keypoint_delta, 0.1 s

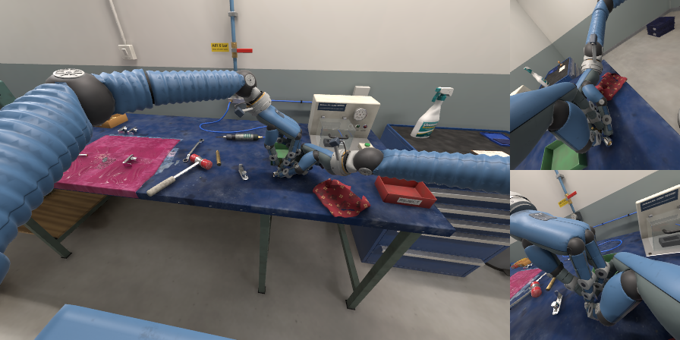R 115 454 614, -79 62 6, 7 0 100, 8, tips 27 51 198, 30 97 200, 11 72 101, -18 68 90. L 104 407 613, 0 100 1, -100 0 9, 3, tips 26 -57 198, 42 -85 200, 11 -87 199, -18 -69 90. Camera 490, 0 59 81, 100 0 0

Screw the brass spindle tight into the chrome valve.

R500501500500500507499500492t501518495i503482494m500500500r500499500 L500502502507499504493499489t503484495i498509497m500505498r500500500
